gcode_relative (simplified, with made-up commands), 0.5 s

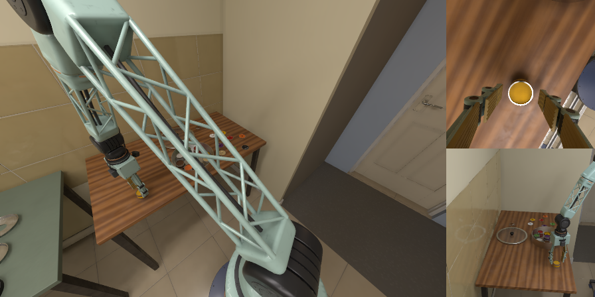R 703 223 65, 0 0 -100, -95 -32 0, 80. Base. Camera 47 158 769, 59 -47 -66, -62 -78 0

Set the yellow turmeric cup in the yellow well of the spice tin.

G91 G1 X0.0 Y0.0 Z-11.5
